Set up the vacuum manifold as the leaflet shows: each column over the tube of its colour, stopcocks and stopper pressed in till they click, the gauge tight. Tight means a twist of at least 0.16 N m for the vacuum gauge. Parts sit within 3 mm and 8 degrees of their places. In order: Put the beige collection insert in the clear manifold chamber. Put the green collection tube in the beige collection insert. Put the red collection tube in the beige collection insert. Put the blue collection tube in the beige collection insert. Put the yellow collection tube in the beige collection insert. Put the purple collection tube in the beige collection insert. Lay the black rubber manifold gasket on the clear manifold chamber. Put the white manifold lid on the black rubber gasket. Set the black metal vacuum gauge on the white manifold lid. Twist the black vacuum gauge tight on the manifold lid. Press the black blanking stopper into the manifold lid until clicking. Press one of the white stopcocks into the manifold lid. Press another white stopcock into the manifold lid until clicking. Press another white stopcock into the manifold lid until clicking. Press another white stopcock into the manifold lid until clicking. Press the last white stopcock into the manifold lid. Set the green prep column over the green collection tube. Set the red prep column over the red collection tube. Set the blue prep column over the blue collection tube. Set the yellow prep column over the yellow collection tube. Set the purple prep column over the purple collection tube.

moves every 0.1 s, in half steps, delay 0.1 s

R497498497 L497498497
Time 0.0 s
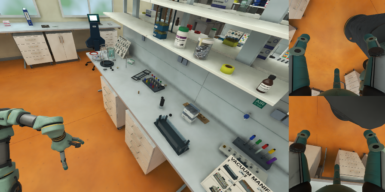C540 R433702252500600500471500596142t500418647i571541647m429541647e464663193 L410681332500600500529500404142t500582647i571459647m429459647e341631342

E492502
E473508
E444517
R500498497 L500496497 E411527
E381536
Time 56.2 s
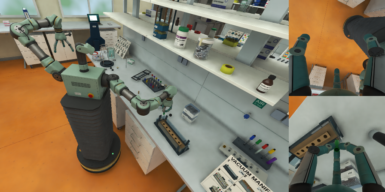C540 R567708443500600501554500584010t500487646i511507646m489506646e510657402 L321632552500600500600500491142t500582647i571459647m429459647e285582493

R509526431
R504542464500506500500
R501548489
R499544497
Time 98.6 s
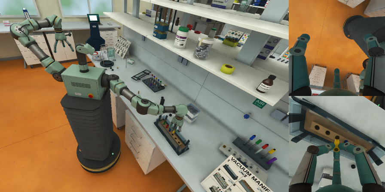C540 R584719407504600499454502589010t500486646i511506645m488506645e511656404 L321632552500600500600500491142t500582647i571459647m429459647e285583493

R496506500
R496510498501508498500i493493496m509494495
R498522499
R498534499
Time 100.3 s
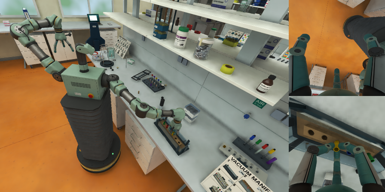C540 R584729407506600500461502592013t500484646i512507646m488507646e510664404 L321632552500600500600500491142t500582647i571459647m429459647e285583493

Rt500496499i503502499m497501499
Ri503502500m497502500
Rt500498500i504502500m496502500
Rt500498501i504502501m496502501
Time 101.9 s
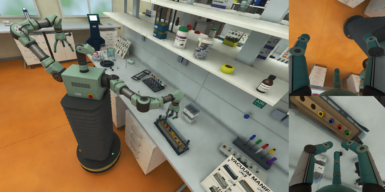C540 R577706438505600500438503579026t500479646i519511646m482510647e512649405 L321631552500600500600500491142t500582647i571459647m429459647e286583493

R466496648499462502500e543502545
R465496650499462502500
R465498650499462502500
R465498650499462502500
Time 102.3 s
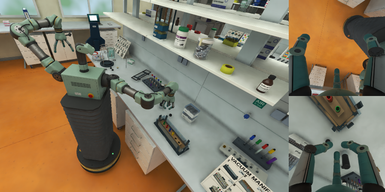C540 R571706465504600499422504562026t500479646i519511646m482510647e520649414 L321632552500600500600500491142t500582647i571459647m429459647e285583493

R465498650499462502500e555504580
R465496650501464503500e556506592
R465496650501464503500e554510600
R466496648501464503500e551510609
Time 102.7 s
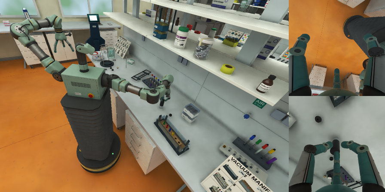C540 R566706492503600500410503543026t500479646i519511646m482510647e530649430 L321632552500600500600500491142t500582647i571459647m429459647e285583493

R465496650500462500500e546512616
R465496650500462500500
R465498650500462500500
R466498648499462502500
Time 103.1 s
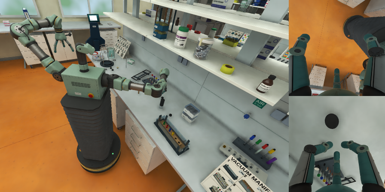C540 R560706519502600500402502521026t500479646i519511646m482510647e538651451 L321632552500600500600500491142t500582647i571459647m429459647e285583493

R466496648501462503500
R465496650501464503500
R463496649502464501500
R464498647500464500500
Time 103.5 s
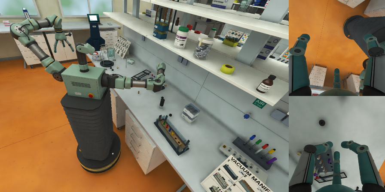C540 R554706545501600500400501498026t500479646i519511646m482510647e540655477 L321632552500600500600500491142t500582647i571459647m429459647e285583492

R466500643500464500500
R468504640500464500500
R469514632502466501500
R469526623503468499500
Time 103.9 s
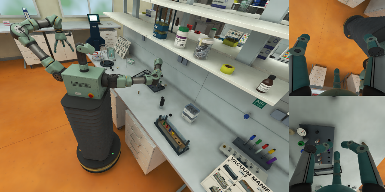C540 R549707571500600499403500476026t500479646i519511646m482510647e534658502 L321632553500600500600500491142t500582647i571459647m429459647e285583492

R474542608503474499500
R478558587501478498500
R485564559501484498500
R491556531
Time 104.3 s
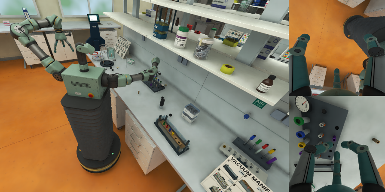C540 R545717588500600500407500463026t500479646i519511646m482510647e525661520 L321632553500600500600500491142t500582647i571459647m429459647e285583492

R497538512
R497518501
hold
hold
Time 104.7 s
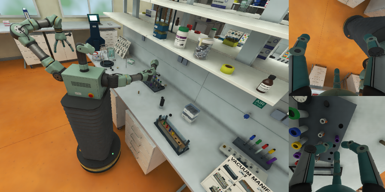C540 R545722590500600500408500461026t500479646i519511646m482510647e524664522 L321632552500600500600500491142t500582647i571459647m429459647e285583492

R499496497
hold
R499506497
R499522497
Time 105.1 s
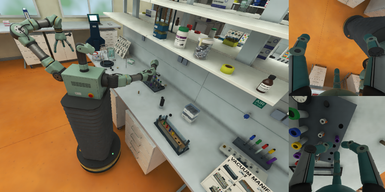C540 R545722590500600500408500461026t500479646i519511646m482510647e524664522 L321632552500600500600500491142t500582647i571459647m429459647e285583492

R497534496
R497536496
R497534496t500502499i498499499m502499499
R499534497t500505498i494496497m507496497
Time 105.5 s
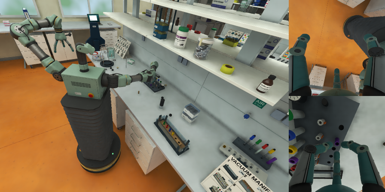C540 R545729590500600500408500461025t500479646i518511646m482510646e523668522 L321632552500600500600500491142t500582647i571459647m429459647e285583492

R496532498t500501500i499499500m502499500
R496524498t500503499i496497498m505497498
R497514496500500500500t500498502i502501502m497502502
Rt500498501
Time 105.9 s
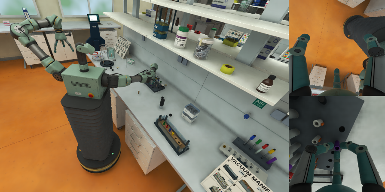C540 R545734590500600500408500461017t500482646i515508645m486508645e522670522 L321632552500600500600500491142t500582647i571459647m429459647e285583492

hold
hold
Rt500505500i496498500m504497500
Rt500505500m505497500
Rt500505500i495498500m505497500
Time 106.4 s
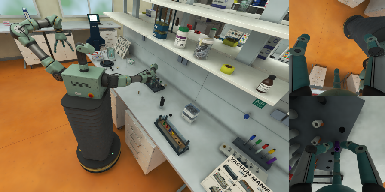C540 R545734590500600500408500461019t500483647i515509647m485508647e522671522 L321632552500600500600500491142t500582647i571459647m429459647e285583492

Rt500502499i498499499m503499499
Rt500505498i493496497m507496496
Rt500508496i489494494m511494493
Rt500509496i488493493m512493493
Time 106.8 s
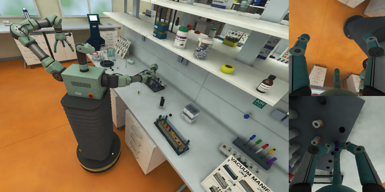C540 R545734590500600500408500461012t500486646i512507646m489507646e522671522 L321632552500600500600500491142t500582647i571459647m429459647e285583492

Ri489494494m511494494
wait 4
R497496496
hold
hold
R497482496
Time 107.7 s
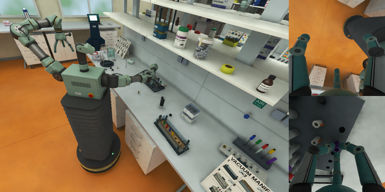C540 R545734589500600500408500461010t500486646i512507646m489506646e522670522 L321632552500600500600500491142t500582647i571459647m429459647e285583492

R497464496
R497438496
R499420493m510493494
R499410475500504500500
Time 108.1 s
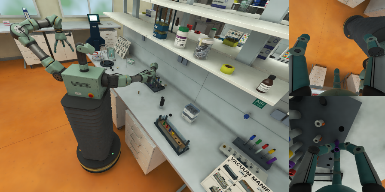C540 R545728589500600500408500461010t500486646i512507646m489506646e524666521 L321632552500600500600500491142t500582647i571459647m429459647e285583492

R502412450500510500500
R506428419500516500500
R510446393500522500500
R510462374499526502500
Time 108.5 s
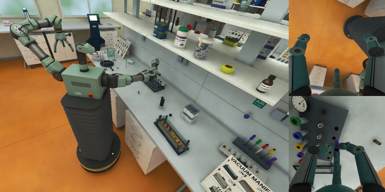C540 R546714580501600500405501467010t500486646i511507646m489506646e532660508 L321632553500600500600500491142t500582647i571459647m429459647e285583492

R512474361499530502500
R512484352499530502500
R514490349499532502500
R514494347499532502500
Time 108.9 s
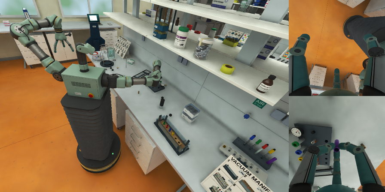C540 R548710556500600501401501484010t500486646i511507646m489506646e539658482 L321632552500600500600500491142t500582647i571459647m429459647e285583492

R515494345499534502500
R518494344500532500500e496462358
R520492345500532500500e483464361
R522494346499532502500e474468367
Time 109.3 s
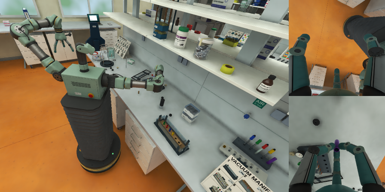C540 R552710529501600500400501505010t500486646i511507646m489506646e539651456 L321632552500600500600500491142t500582647i571459647m429459647e285583492

R525494348499534502500e465470372
R527494349499534502500e458476377
R529492349500532500500e450478382
R530492348500532500500e448486392
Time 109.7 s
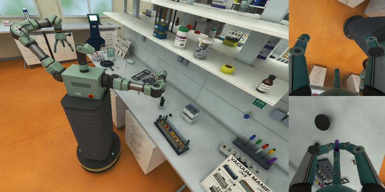C540 R556709502500600501403500525010t500486646i511507646m489506646e531646433 L321632552500600500600500491142t500582647i571459647m429459647e285583492

R532494347498532499500
R535494350500534500500
R537494351500532500500
R540494350500532500500t500509495i490494494m509494495e446492432
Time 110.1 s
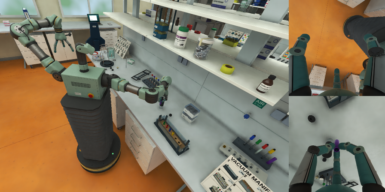C540 R563708476500600501410500544010t500486646i511507646m489506646e521644416 L321632552500600500600500491142t500582647i571459647m429459647e285583493

R540494350498532499500e452496443
R543494352498534499500e457498452
R545494353498534499500e467494466
R548492352500532500500e475498474
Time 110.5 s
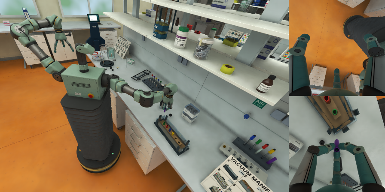C540 R571708450500600500421500561010t500487645i511507646m489506646e513643407 L321632552500600500600500491142t500582647i571459647m429459647e286583493

R548494352500532500500
R548494356498532499500
R548496361498532499500
R546496369498530499500
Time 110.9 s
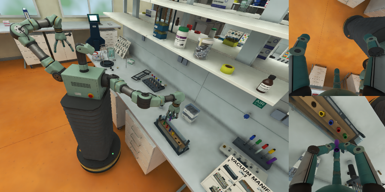C540 R579707424500600501434499575010t500487645i511507646m489506646e512643406 L321632552500600500600500491142t500582647i571459647m429459647e285583493

R545498375498528499500
R539504392498524499500
R532512411498520499500
R521528443
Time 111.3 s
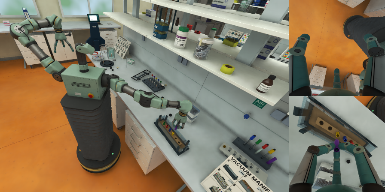C540 R587708403499600501447499585010t500487645i511507646m489506646e519646413 L321632552500600500600500491142t500582647i571459647m429459647e285583493

R510542471499506497500
R502548492
R499544497
R498526499
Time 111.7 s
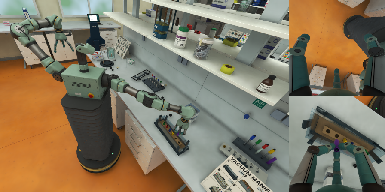C540 R589716397500600501451500587010t500487645i511507646m489506646e522652416 L321632552500600500600500491142t500582647i571459647m429459647e285583493

hold
R497500501
hold
hold
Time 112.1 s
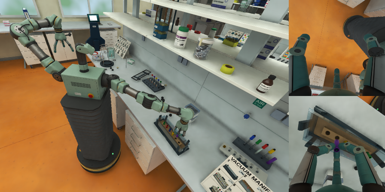C540 R589718397500600500451500587010t500487645i511507646m489506646e522653416 L321632552500600500600500491142t500582647i571459647m429459647e285583493

R497498501497496501500
R496500503496492500500
R498500504495490502500
R496500503496490500500
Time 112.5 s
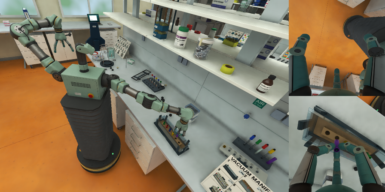C540 R589719398500600499448501586010t500487645i511507646m489506646e521653415 L321632552500600500600500491142t500582647i571459647m429459647e285583493

R496502503
R497508501498496499500
R498522499
R498534499
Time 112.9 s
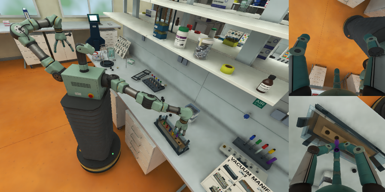C540 R589720398500600497445503584010t500487645i511507646m489506646e521654415 L321632552500600500600500491142t500582647i571459647m429459647e285583493

R498538499
R497534501
R498526499
R498518499e505524504
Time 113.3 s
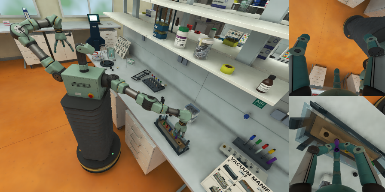C540 R589727398500600497445502584010t500487645i511507646m489506646e522658416 L321632552500600500600500491142t500582647i571459647m429459647e285583493

R498508499
hold
hold
hold
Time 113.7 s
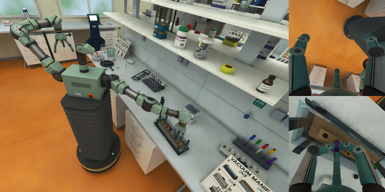C540 R589729398500600497445503584010t500487645i511507646m489506646e522660416 L321632552500600500600500491142t500582647i571459647m429459647e286583493

hold
hold
R497498501
hold
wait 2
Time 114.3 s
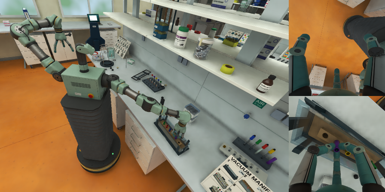C540 R589729398500600497445503584010t500487645i511507646m489506646e521660416 L321632552500600500600500491142t500582647i571459647m429459647e286583493

Rt500504498i495497497m505496497
Rt500500501i499500500m501500500
Rt500499500i501501500m499501500
Rt500498500i502501500m498501500
Rt500497499i503502499m497502499
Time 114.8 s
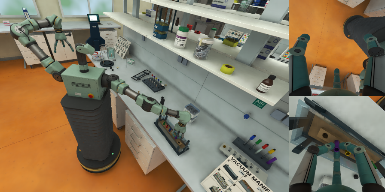C540 R589729398500600497445503584014t500485646i513508646m487507646e521660416 L321632552500600500600500491142t500582647i571459647m429459647e286583493

Rt500495500i504502500m495503500
Ri504502500
Rt500497501i503502501
R497492501i502501501
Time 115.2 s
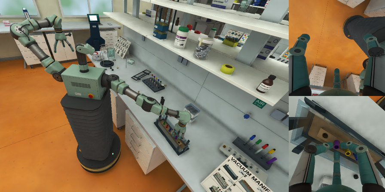C540 R589729398500600497445503584024t500480646i517510646m482510646e521660416 L321632552500600500600500491142t500582647i571459647m429459647e286583493

R497480501
R498468499
R496458498
R496464498502500501500
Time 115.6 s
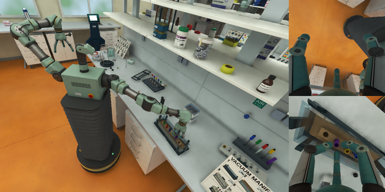C540 R589725399500600497445503584026t500479647i518511647m482510646e521657415 L321632552500600500600500491142t500582647i571459647m429459647e286583493

R496478498504500500500
R498492499507500499500
hold
hold
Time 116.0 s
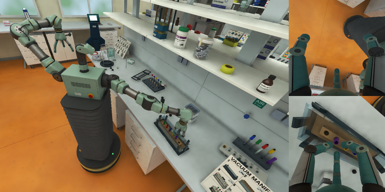C540 R589722398500600500445500584026t500479647i518511647m482510646e521656415 L321632552500600500600500491142t500582647i571459647m429459647e286583493

R498498499500500500500
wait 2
Rt500496501i503502501m497502501
Rt500482505i516509505m484509505
Rt500464505i534520505m466520505
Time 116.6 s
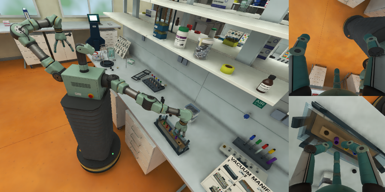C540 R589723398500600500445500584037t500473649i523513649m477513648e522656415 L321632552500600500600500491142t500582647i571459647m429459647e286583493

Rt500450500i544526500m456526500
Rt500461496i537521495m463522495
Rt500474494
Ri510505496
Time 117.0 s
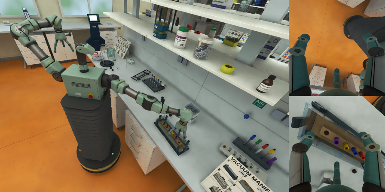C540 R589723398500600500445500584140t500422648i567539648m433539648e522656415 L321632552500600500600500491142t500582647i571459647m429459647e286583493

hold
hold
R497482501t500501500
R497468501t500502500i499500500
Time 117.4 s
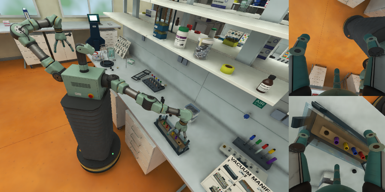C540 R589722399500600500445500584142t500417646i571541647m430541647e521656415 L321632552500600500600500491142t500582647i571459647m429459647e286583493

R497458510500494500500t500502500
R496462522500484500500t500505500i496498500m504498500
R496470549500466500500t500503501i496498501m504497501
R496476576500450500500t500507502i491495503m509495503
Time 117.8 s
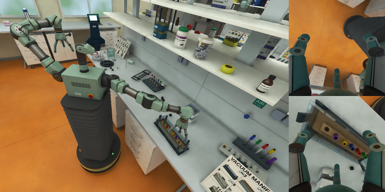C540 R589716402500600499438500579140t500422647i567539647m433539647e520651414 L321632552500600500600500491142t500582647i571459647m429459647e286583493

R498482601502436501500t500504500i496498500m503498500
R497484616502426501500t500507499i495497499m505497499
R497486621500422500500t500508499i495497498m506497498e508486511
R498488623500420500500t500500501i499499500m501499500
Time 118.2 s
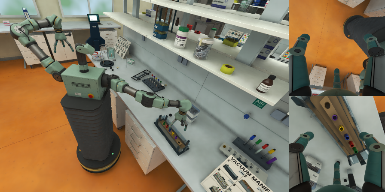C540 R589713421500600500411500546123t500430647i560535647m440535647e520646414 L321632552500600500600500491142t500582647i571459647m429459647e286583493

R498490623500420500500t500504501i493496501m506496501
R498490623502420501500t500503499i495497499m505497499
R496490623502420501500t500510499i492495499m508495499
R496490623502420501500t500509499i492495499m508496499e527494544
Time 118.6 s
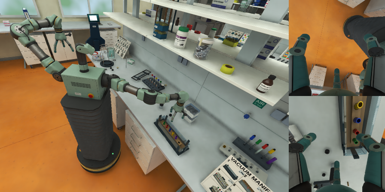C540 R589712443500600499400500498109t500435647i553531647m447531647e524644420 L321632552500600500600500491142t500582647i571459647m429459647e285583493

R496492623500420500500t500508500i491495500m510495500e531498551
R499492622500422500500t500506500m507496500e532498558
R497492621500422500500t500507500m509495500e534498563
R497490621502422501500t500507500i493496500m507496500e532500567
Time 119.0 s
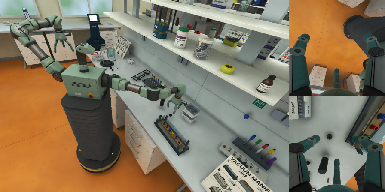C540 R589711465500600499412500452089t500445647i545526647m456525647e529643429 L321632552500600500600500491142t500582647i571459647m429459647e285583493

R496490623502420501500t500508500i490494496m509495496e530504570
R499490622502420501500t500508500i490494493m507496495e529508577
R499490622500420500500t500511494m505497494
R497490621500420500500t500512490i493496491m507496491
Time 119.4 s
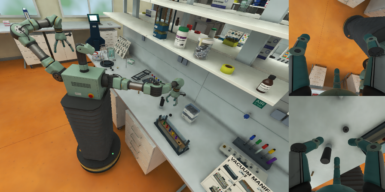C540 R589710487500600499446499416065t500456645i534519641m466520642e535644443 L321632552500600500600500491142t500582647i571459647m429459647e285583493

R497492621500420500500t500512488i496498494m508495491
R497492621502420501500t500511491i493496494
R496494623502420501500i492495497m507496497
R497496621503422499500t500505498i493496498m506497499
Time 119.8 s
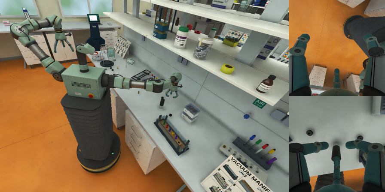C540 R589709509500600499492499400042t500471633i526515633m475515633e539649460 L321632552500600500600500491142t500582647i571459647m429459647e285583492

R496500609501428498500t500503500i495497499m505497500
R497504594501438498500t500503500i495497500m504497500
R497514565500456500500t500504500i495497500m504497500
R497524538500474500500t500504500
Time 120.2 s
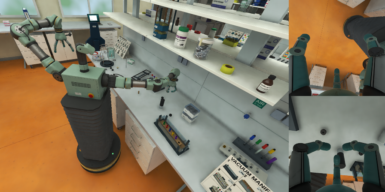C540 R589710527500600500530500405030t500475633i519511633m480511633e540658477 L321632553500600500600500491142t500582647i571459647m429459647e285583492

R497534514500488500500i499500499m501500499
R496536503t500504499i497498498m503498498
R497526496t500499500i499499500m501500500
R496512498501500498500t500501499i496498499m504498499
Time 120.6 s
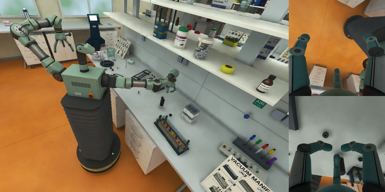C540 R589717529499600500535500407023t500479632i516509632m483510632e539661479 L321632552500600500600500491142t500582647i571459647m429459647e285583492

R498500499t500501500i501501501m500500501
hold
Rm498501501
hold
